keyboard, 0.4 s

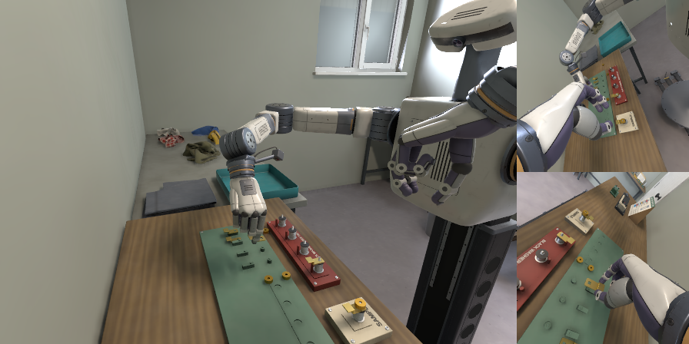R -12 361 542, -6 100 2, 32 4 -95, 5, tips 15 33 124, 15 62 126, 7 44 68, -9 40 61, -21 40 55. L 251 164 366, 0 100 0, 54 0 -84, 25, tips 15 -27 124, 24 -67 125, 6 -67 125, -10 -40 66, -21 -39 59. Base. Camera 457, 0 35 94, 100 0 0

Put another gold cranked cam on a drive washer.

R> d86 f3 w20 i1 e1 j3 x5 middle 0 0 -1 ring -1 1 -1 little 0 1 -1
